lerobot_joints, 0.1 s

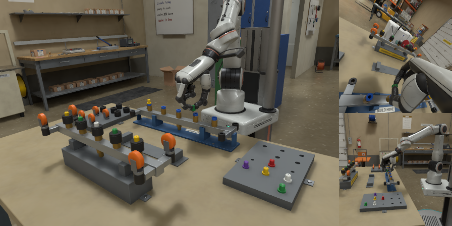R joints -34 -7 121 -56 52 58, 531 205 121, 6 -1 -100, 97 -22 6, 0, tips 24 51 154, 27 79 156, 9 64 89, -14 61 80, -31 59 72. Torso joints 403. Base. Camera 1085 815 402, -56 -76 -33, -79 61 -5
{"j1.pos": -33.9, "j2.pos": -7.4, "j3.pos": 120.7, "j4.pos": -55.8, "j5.pos": 51.7, "j6.pos": 57.8, "grip.pos": 0, "thumb_x.pos": 24.3, "thumb_y.pos": 50.7, "thumb_z.pos": 154.2, "index_x.pos": 26.8, "index_y.pos": 78.9, "index_z.pos": 156.4, "middle_x.pos": 9.3, "middle_y.pos": 63.5, "middle_z.pos": 89.3, "ring_x.pos": -14.1, "ring_y.pos": 61.2, "ring_z.pos": 79.7, "little_x.pos": -30.9, "little_y.pos": 59.3, "little_z.pos": 72.4, "t1.pos": 403.5, "forward.pos": 0.0, "left.pos": 0.0, "turn_left.pos": 0.0}

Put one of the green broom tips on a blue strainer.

{"j1.pos": -26.8, "j2.pos": -11.2, "j3.pos": 124.0, "j4.pos": -52.3, "j5.pos": 47.6, "j6.pos": 51.7, "grip.pos": 0, "thumb_x.pos": 25.4, "thumb_y.pos": 58.5, "thumb_z.pos": 151.1, "index_x.pos": 27.5, "index_y.pos": 71.4, "index_z.pos": 152.4, "middle_x.pos": 9.3, "middle_y.pos": 63.3, "middle_z.pos": 89.3, "ring_x.pos": -14.3, "ring_y.pos": 61.3, "ring_z.pos": 79.6, "little_x.pos": -30.3, "little_y.pos": 59.1, "little_z.pos": 73.0, "t1.pos": 403.5, "forward.pos": -0.1, "left.pos": -0.2, "turn_left.pos": 0.0}
